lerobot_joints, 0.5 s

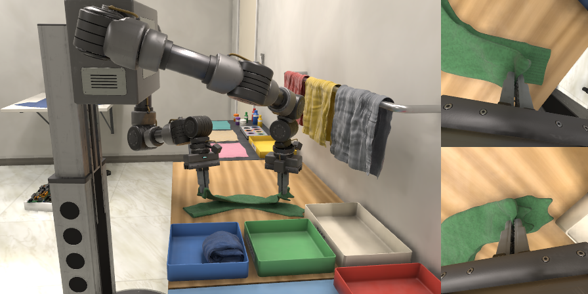R joints 73 -2 -103 57 -67 -9 87, 562 -29 66, 4 3 -100, 88 -48 3, 3. L joints -6 -3 -43 115 0 -99 -19, 302 -27 63, 11 -24 -96, -87 -48 2, 4. Torso joints 845. Base. Camera 362 -1164 537, -1 96 -28, 100 1 1
{"right_j1.pos": 73.1, "right_j2.pos": -1.7, "right_j3.pos": -103.4, "right_j4.pos": 56.6, "right_j5.pos": -67.5, "right_j6.pos": -8.6, "right_j7.pos": 86.9, "right_grip.pos": 3, "left_j1.pos": -5.7, "left_j2.pos": -3.0, "left_j3.pos": -43.3, "left_j4.pos": 115.0, "left_j5.pos": 0.2, "left_j6.pos": -98.8, "left_j7.pos": -18.7, "left_grip.pos": 3, "t1.pos": 844.5, "forward.pos": 0.0, "left.pos": 0.0, "turn_left.pos": 0.0}

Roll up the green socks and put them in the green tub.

{"right_j1.pos": 70.0, "right_j2.pos": -4.2, "right_j3.pos": -107.4, "right_j4.pos": 47.1, "right_j5.pos": -65.0, "right_j6.pos": -5.1, "right_j7.pos": 77.8, "right_grip.pos": 3, "left_j1.pos": 1.7, "left_j2.pos": -3.9, "left_j3.pos": -52.2, "left_j4.pos": 102.2, "left_j5.pos": 0.9, "left_j6.pos": -99.7, "left_j7.pos": -6.1, "left_grip.pos": 2, "t1.pos": 844.6, "forward.pos": 0.0, "left.pos": 0.0, "turn_left.pos": 0.0}
